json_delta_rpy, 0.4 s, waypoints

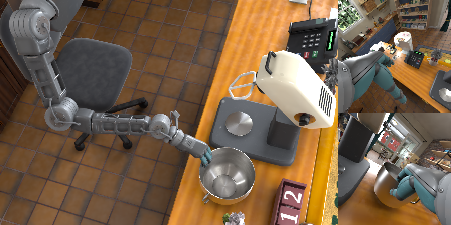R 669 -390 124, 42 -10 -90, 87 -21 43, 0, tips 17 38 123, 20 53 124, 5 50 123, -13 50 121. L 602 110 663, 5 -23 -97, -55 -82 17, 96, tips 15 12 123, 21 -106 124, 4 -106 125, -13 -107 122. Camera 789 -991 1593, -18 45 -87, 96 27 -6

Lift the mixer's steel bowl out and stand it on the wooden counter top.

{"right": {"position": {"x": 0.1, "y": 0.2, "z": -0.1}, "rotation": {"roll": -0.4, "pitch": 0.0, "yaw": 0.0}, "grip": 0.33, "thumb": {"thumb_x": -13.1, "thumb_y": -19.2, "thumb_z": -2.3}, "index": {"index_x": -1.7, "index_y": 14.1, "index_z": -0.8}, "middle": {"middle_x": 0.9, "middle_y": 17.0, "middle_z": 0.6}, "ring": {"ring_x": 0.3, "ring_y": 17.3, "ring_z": 1.2}}, "left": {"position": {"x": 0.1, "y": 0.0, "z": 0.3}}}
